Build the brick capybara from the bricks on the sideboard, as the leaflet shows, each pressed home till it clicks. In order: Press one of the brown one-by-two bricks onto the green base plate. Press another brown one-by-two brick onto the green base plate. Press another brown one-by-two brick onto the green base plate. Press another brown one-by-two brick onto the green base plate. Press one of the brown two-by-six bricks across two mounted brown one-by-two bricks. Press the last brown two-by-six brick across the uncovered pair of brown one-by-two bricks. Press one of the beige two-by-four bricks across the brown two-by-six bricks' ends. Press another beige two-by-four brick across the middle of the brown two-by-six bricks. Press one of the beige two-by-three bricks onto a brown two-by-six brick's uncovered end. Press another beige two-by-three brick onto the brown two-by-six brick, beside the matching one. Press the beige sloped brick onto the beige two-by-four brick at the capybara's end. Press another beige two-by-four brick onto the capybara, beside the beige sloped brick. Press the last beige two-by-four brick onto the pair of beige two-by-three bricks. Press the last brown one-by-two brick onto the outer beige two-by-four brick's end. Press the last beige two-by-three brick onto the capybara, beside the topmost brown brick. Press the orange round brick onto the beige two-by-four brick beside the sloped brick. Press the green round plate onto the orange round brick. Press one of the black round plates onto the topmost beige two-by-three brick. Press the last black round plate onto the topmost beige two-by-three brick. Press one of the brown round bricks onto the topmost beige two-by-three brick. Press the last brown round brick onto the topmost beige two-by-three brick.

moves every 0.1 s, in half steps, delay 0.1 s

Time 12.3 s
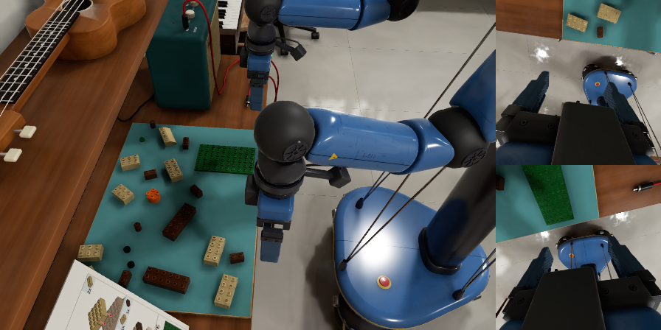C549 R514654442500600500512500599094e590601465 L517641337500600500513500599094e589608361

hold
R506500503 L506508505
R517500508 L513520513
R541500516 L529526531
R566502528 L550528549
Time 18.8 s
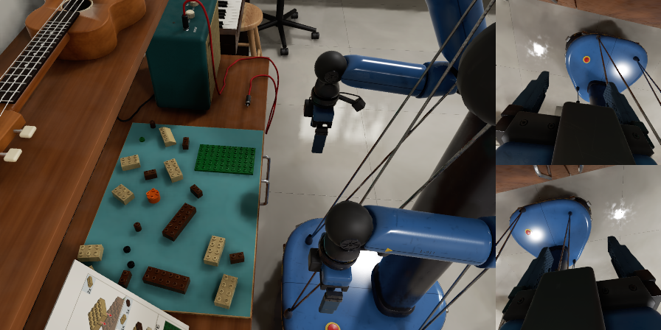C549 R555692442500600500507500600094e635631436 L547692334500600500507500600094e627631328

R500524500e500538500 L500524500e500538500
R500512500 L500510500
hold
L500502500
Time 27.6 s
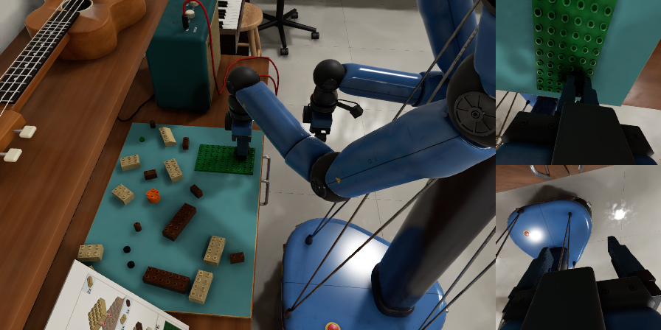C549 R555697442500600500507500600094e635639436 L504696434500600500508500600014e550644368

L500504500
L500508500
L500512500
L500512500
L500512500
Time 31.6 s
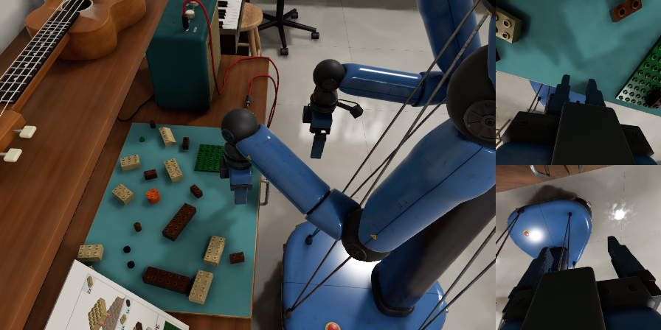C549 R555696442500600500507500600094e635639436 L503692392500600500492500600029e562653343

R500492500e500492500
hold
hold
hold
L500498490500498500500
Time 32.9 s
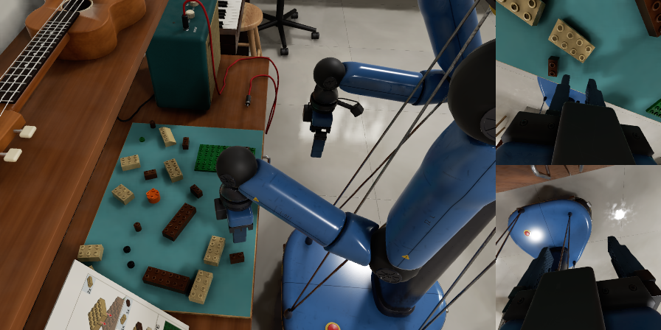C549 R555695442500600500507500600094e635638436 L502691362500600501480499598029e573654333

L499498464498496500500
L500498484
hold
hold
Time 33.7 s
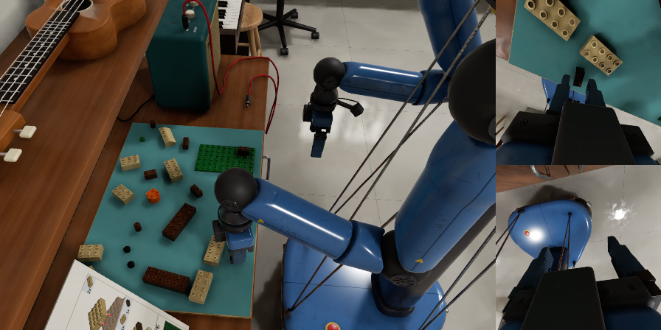C549 R555695442500600500507500600094e635638436 L501693353500600500478499598029e576654332

L500522500
L500514500
L500510500
L500506500
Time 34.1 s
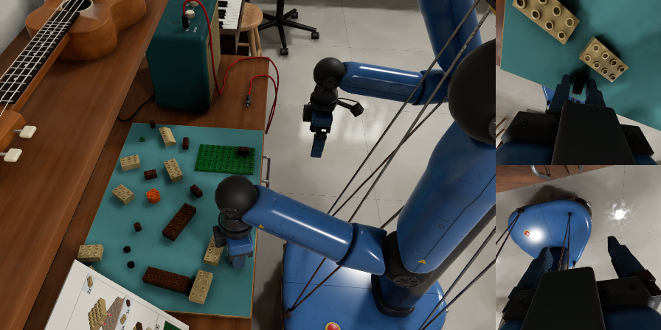C549 R555695442500600500507500600094e635638436 L501698353500600500479500598029e577654332

L500504500
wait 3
L500498500500500500471
hold
hold
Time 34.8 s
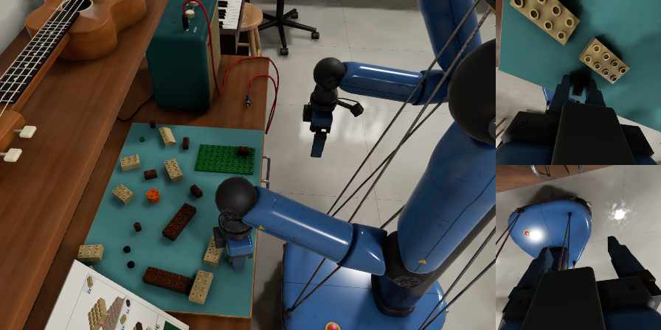C549 R555695442500600500507500600094e635638436 L501698353500600500479500598029e577654332

hold
hold
hold
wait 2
L500486500
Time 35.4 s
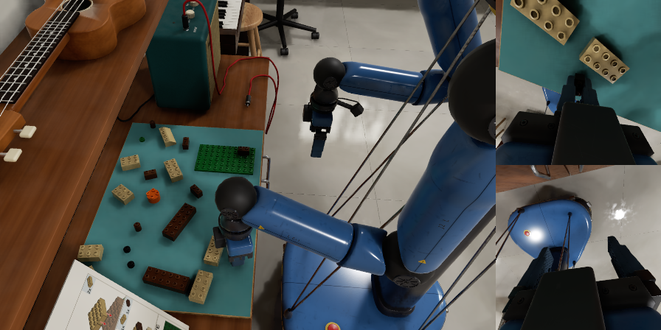C549 R555695442500600500507500600094e635638436 L501698353500600500479500598014e577654332

L502472502
L506468511500502500500
L513468524498504498500
L520474554500508498500
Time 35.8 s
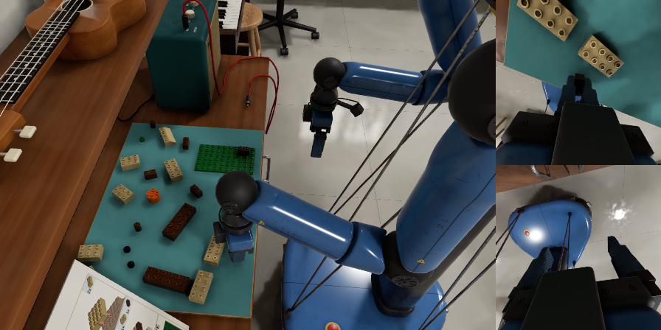C549 R555695442500600500507500600094e635638436 L502693354499600500479499598014e577654332

L528482583500510500500
L522490607500512500500
L512494621502516500500
L501498628502516498500
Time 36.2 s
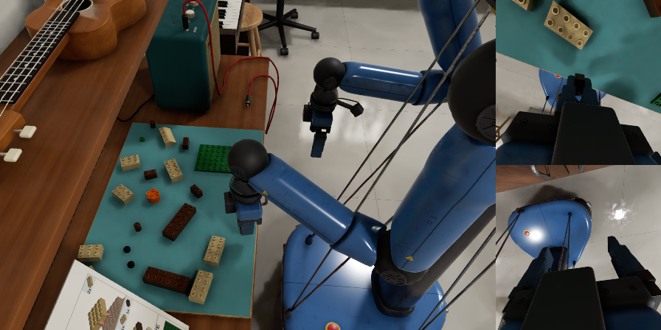C549 R555695442500600500507500600094e635638436 L507689371500600499486501599014e573654333

L491500628502514498500
L483502629502514500500
L483502625502516500500
L487502615502514500500
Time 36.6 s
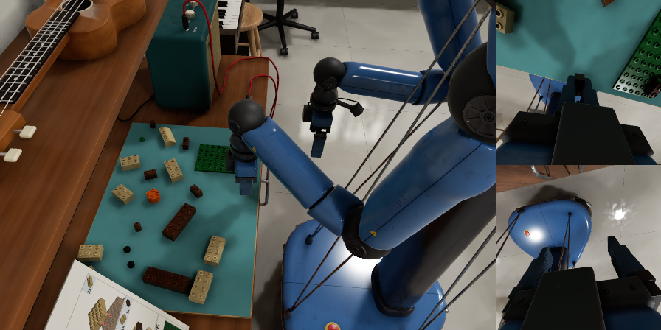C549 R555695442500600500507500600094e635638436 L505689398500600499498501600014e561652345

L489500601502512500500
L494500570502508500500
L498500540502504500500
L500500516
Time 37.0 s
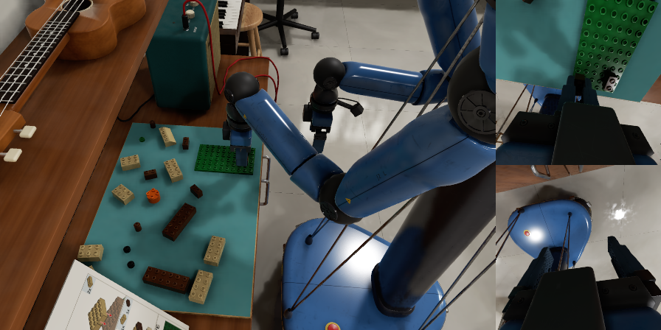C549 R555695442500600500507500600094e635638436 L503690420500600500507500600014e553647359

L499500504
hold
hold
L498506500500502500500
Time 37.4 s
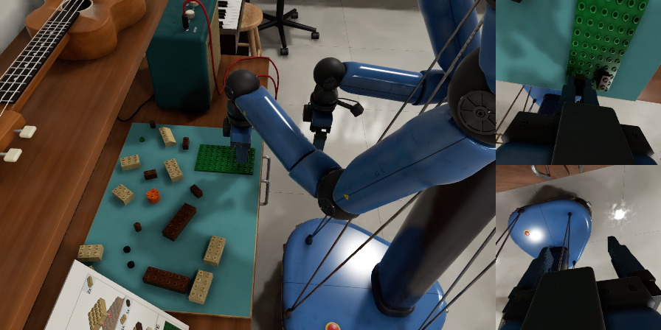C549 R555695442500600500507500600094e635638436 L503690422500600500507500600014e552647360

L498512500
L500518500
L500522500
L500520500
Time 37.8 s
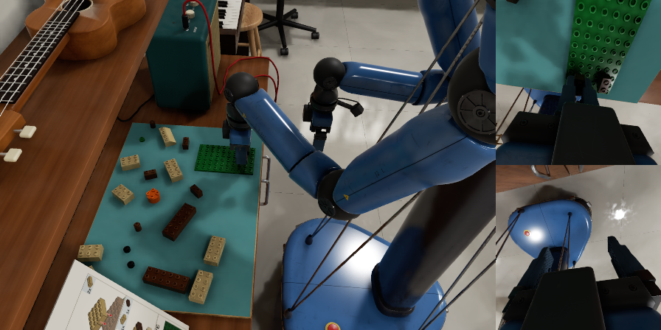C549 R555695442500600500507500600094e635638436 L503692422500600500508500600014e552647360

L500516500
L500510500
L500506500
hold
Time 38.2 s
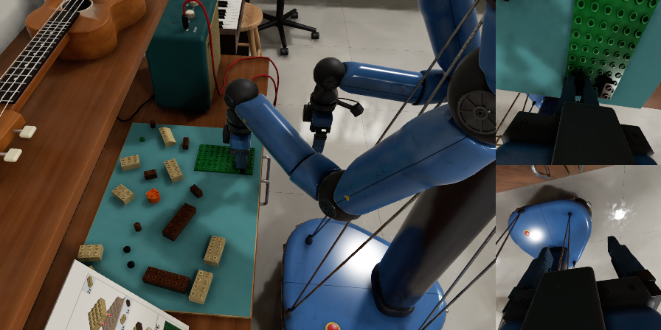C549 R555695442500600500507500600094e635638436 L503696422500600500508500600014e553647360

hold
L500508500
L500512500
L500512500
L500514500
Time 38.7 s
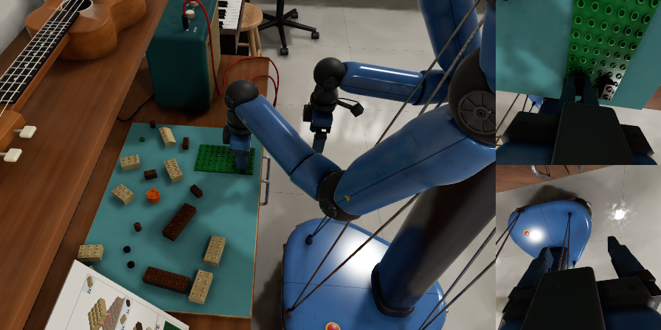C549 R555695442500600500507500600094e635637436 L503697422500600500508500600014e553647360

hold
hold
L500508500
L500504500
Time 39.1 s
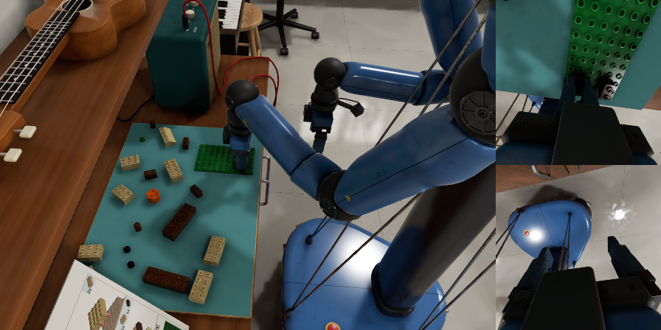C549 R555695442500600500507500600094e635638436 L503697422500600500508500600014e553647360

hold
L500502500
hold
hold
L500500500500500500515
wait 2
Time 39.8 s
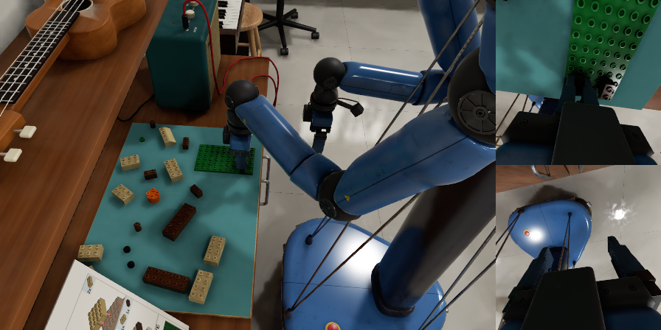C549 R555695442500600500507500600094e635638436 L503697422500600500508500600014e553647360

hold
hold
hold
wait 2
L500476500
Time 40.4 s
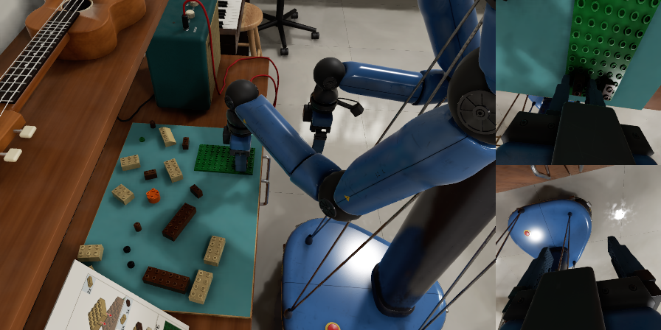C549 R555695442500600500507500600094e635638436 L503697422500600500508500600029e553647360

L500454498
L493456493500506500500
L480470485500514500500
L460484470500530500500
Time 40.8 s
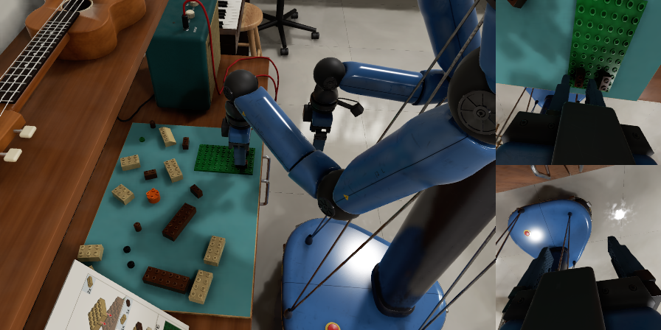C549 R555695442500600500507500600094e635638436 L502689421500600500511500599029e552647360

L440494455498544500500
L426502440498554500500
L419508435500560500500
L422510438500558500500
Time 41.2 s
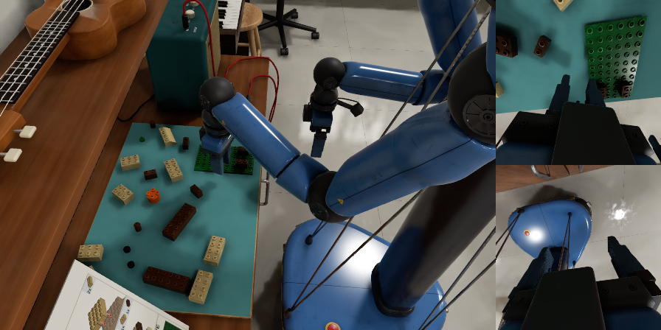C549 R555695442500600500507500600094e635638436 L488688410500600500545500589029e547646358

L433508447500550500500
L453508463500534500500
L475506480500520502500
L489502492
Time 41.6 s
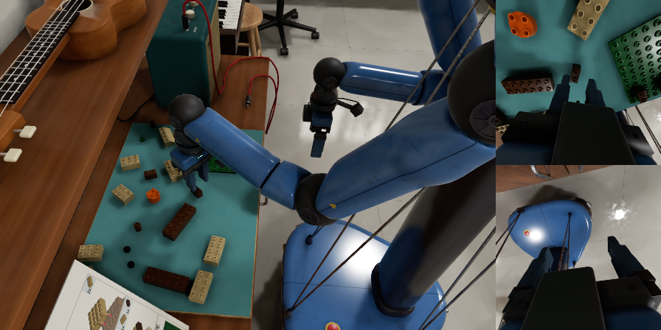C549 R555695442500600500507500600094e635638436 L475690400501600501571499570029e541644355

hold
hold
hold
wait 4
L500518502
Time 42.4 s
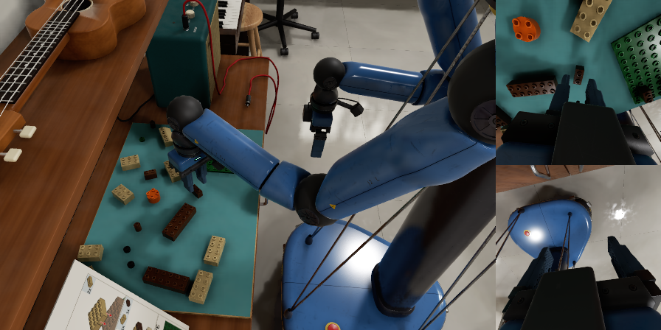C549 R555695442500600500507500600094e635638436 L475690399500600500572500569029e540644355

L498534502
L498532500
L500522500
L502514500
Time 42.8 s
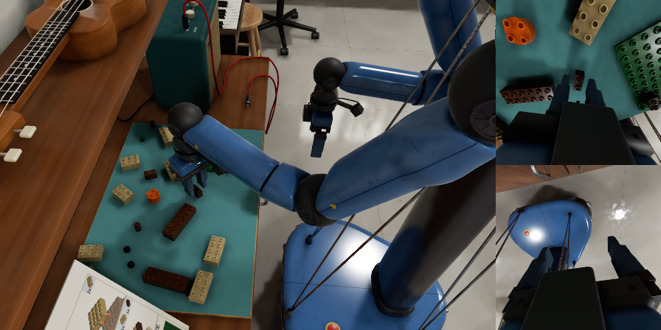C549 R555695442500600500507500600094e635638436 L474696400500600500572500569029e541644355

L500508500
L500504500
L500502500
L500502500
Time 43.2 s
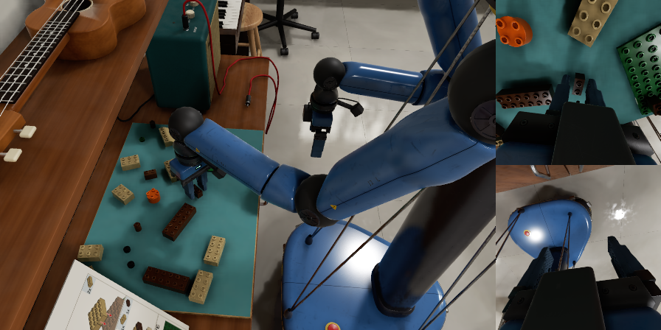C549 R555695442500600500507500600094e635638436 L474698400500600500572500569029e541644355

hold
hold
L500498500498500500471
hold
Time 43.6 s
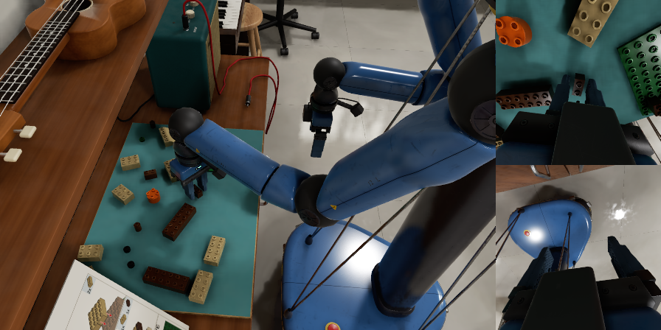C549 R555695442500600500507500600094e635638436 L474698399500600500572500569029e541644355

L500500500500500500500
hold
hold
hold
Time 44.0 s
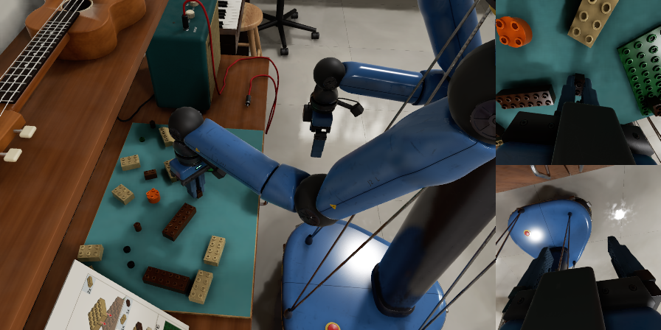C549 R555695442500600500507500600094e635638436 L474698400500600500572500569014e541644355

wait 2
L500486500
L502472502
L504466511500494500500
L509468524500486500500
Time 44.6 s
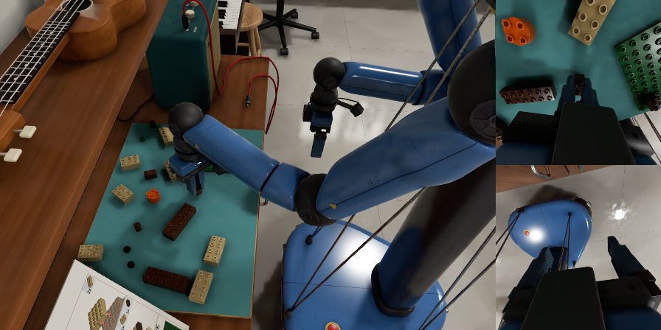C549 R555695442500600500507500600094e635638436 L475694400500600500572500570014e541644355

L519472549500472500500
L529480575500456500500
L536490594500446500500
L541496601500442498500
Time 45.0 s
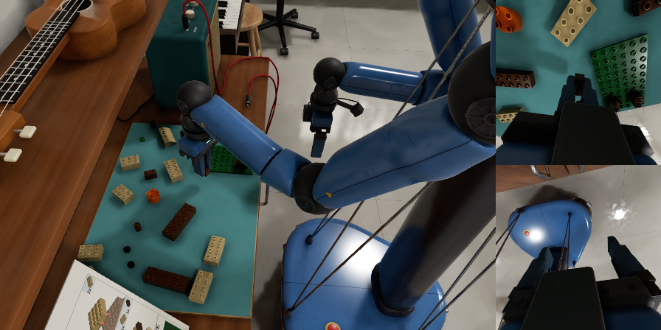C549 R555695442500600500507500600094e635638436 L479689413500600499551501586014e540642360

L538500597502444500500
L532502584502450500500
L524502558502466500500
L513502532502480500500
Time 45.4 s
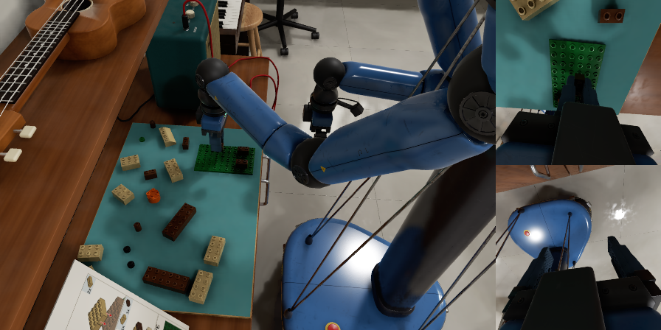C549 R555695442500600500507500600094e635638436 L487689433500600499515501599014e540637372

L506502513
hold
L500500498500500500500
hold
hold
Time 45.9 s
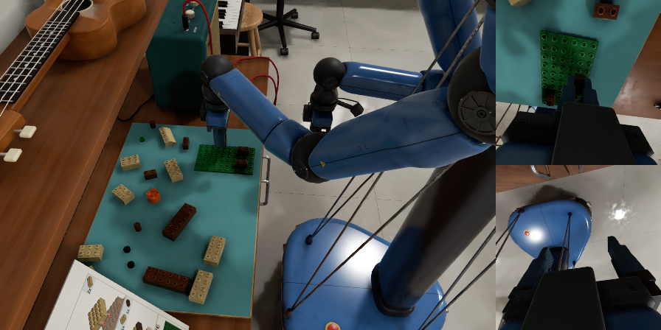C549 R555695442500600500507500600094e635638436 L488690435500600500509500600014e540636374

hold
L500506500
L498512500
L498518500
L500520500
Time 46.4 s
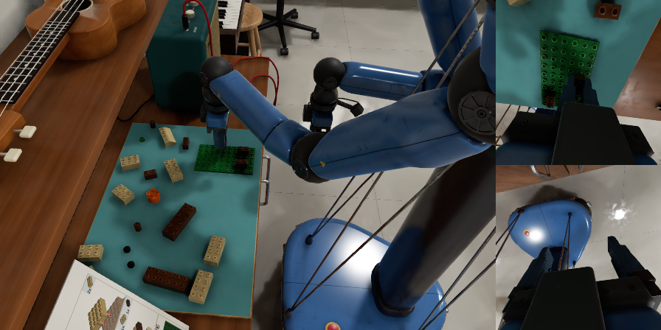C549 R555695442500600500507500600094e635638436 L488691435500600500509500600014e540636374

L500520500
L500516500
L500510500
L500506500
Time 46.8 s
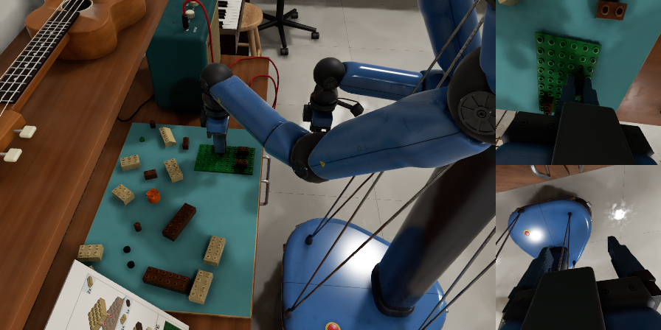C549 R555695442500600500507500600094e635638436 L488695435500600500509500600014e540636374

hold
hold
L500508500
L500512500
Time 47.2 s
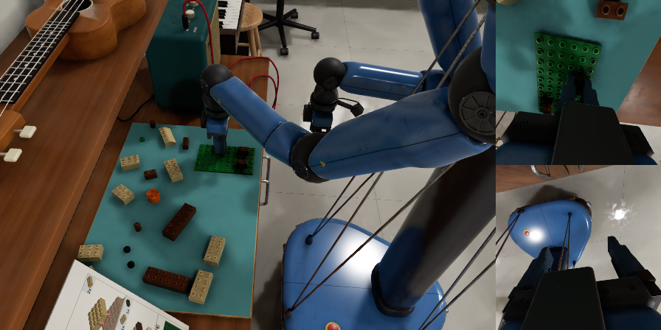C549 R555695442500600500507500600094e635637436 L488696435500600500509500600014e540636374

L500512500
L500512500
hold
hold
L500508500
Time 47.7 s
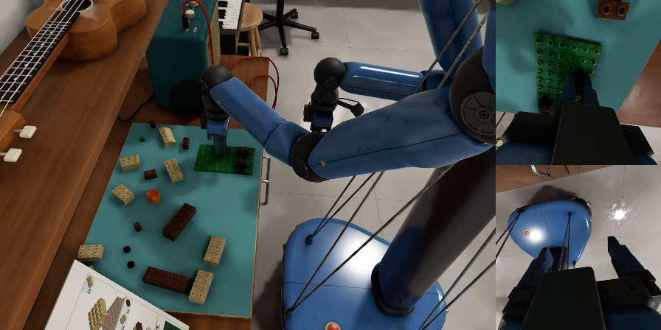C549 R555695442500600500507500600094e635637436 L488697435500600500509500600014e539635374

L500504500
L500502500
hold
hold
L500500500500498500515
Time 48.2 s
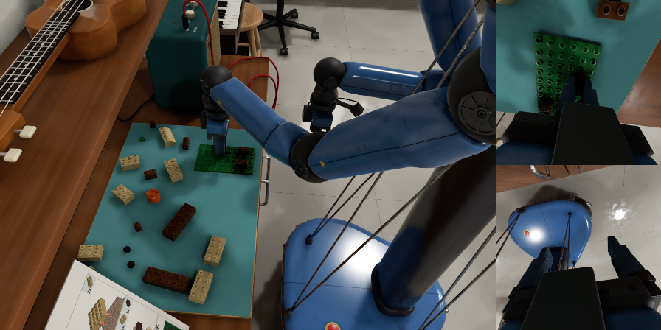C549 R555695442500600500507500600094e635638436 L488697435500600500509500600014e540636374

hold
hold
hold
hold
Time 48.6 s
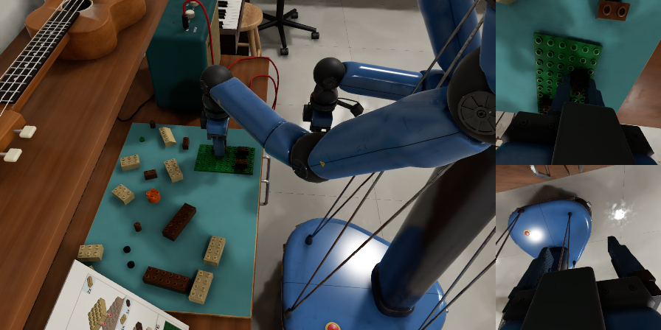C549 R555695442500600500507500600094e635638436 L488697435500600500508500600029e540636374

hold
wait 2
L500480500
L500462498
L491462495500498500500
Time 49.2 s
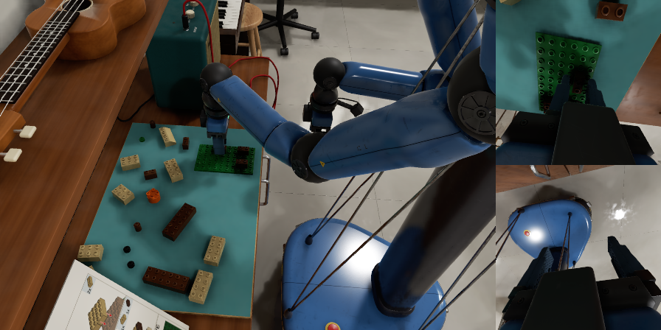C549 R555695442500600500507500600094e635638436 L488694435500600500508500600029e540636374

L477470489500496502500
L453478479497490504500
L430488467497482506500
L412496456499478508500
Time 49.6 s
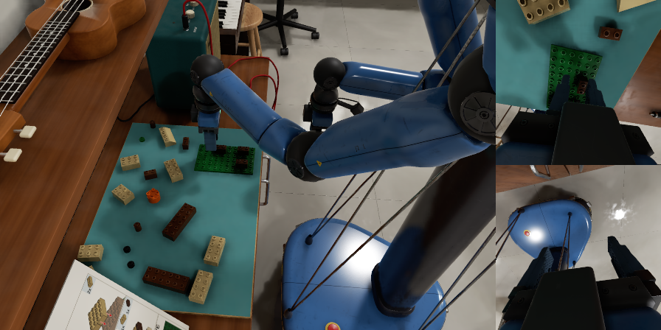C549 R555695442500600500507500600094e635638436 L478688431497600499500501600029e535634374

L402502451499476508500
L398504450499474510500
L400506451499476510500
L408506456500478510500
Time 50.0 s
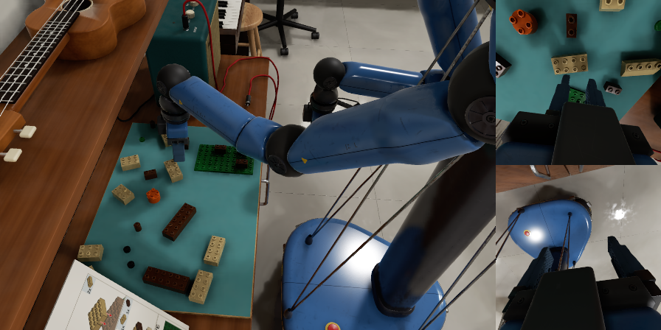C549 R555695442500600500507500600094e635638436 L456689420491600497481502598029e524627372

L421506462501480508500
L445506474499486506500
L470504485499492504500
L489502494
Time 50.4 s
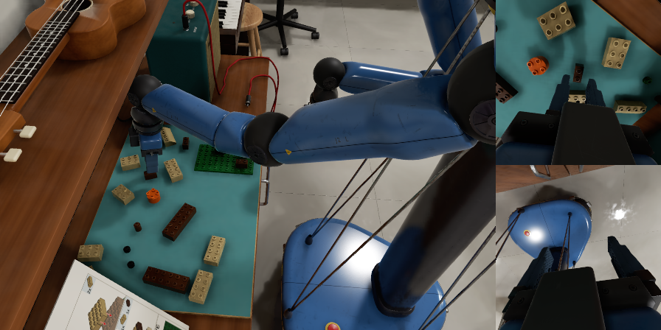C549 R555695442500600500507500600094e635637436 L444690414488599495471501596029e517621372

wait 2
L500500500
hold
L500502500
L498516498
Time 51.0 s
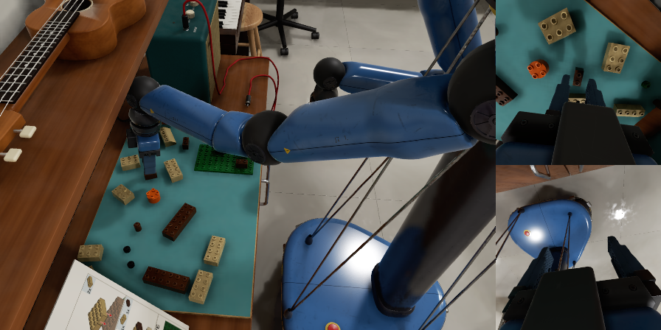C549 R555695442500600500507500600094e635638436 L443690413487599496470500595029e516621372

L498528498500502502500
L498528500
L500522500
L500514500
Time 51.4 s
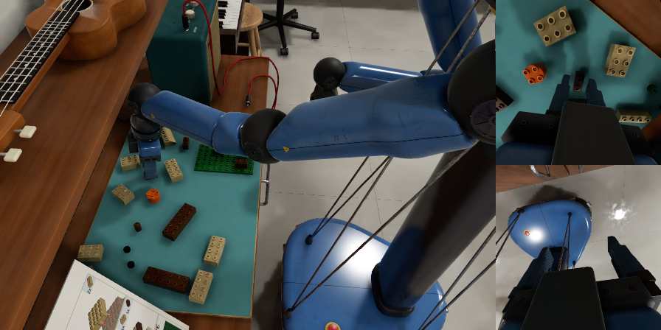C549 R555695442500600500507500600094e635638436 L443695413487599495471501596029e516619372

L500508500
L500504500
L500504500
hold
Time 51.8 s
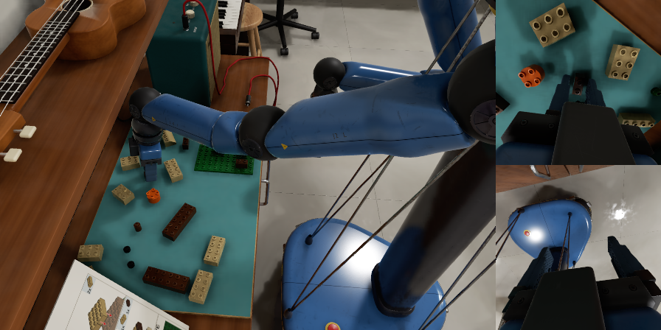C549 R555695442500600500507500600094e635638436 L443697413486599495471500596029e515618372

hold
hold
L500500500500500500471
hold
hold
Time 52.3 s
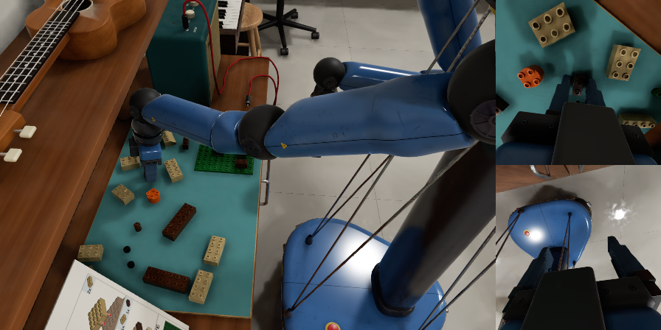C549 R555695442500600500507500600094e635638436 L443698413486599495471500596029e515618373

hold
hold
hold
hold
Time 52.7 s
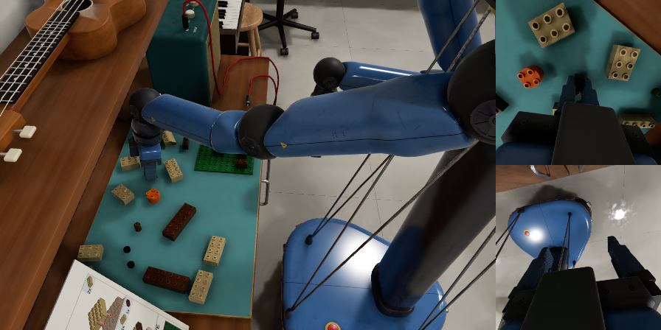C549 R555695442500600500507500600094e635638436 L443698413486599495471500596014e515618373

hold
L502486500
L502472498
L509466495500502498500
L522464491500506498500
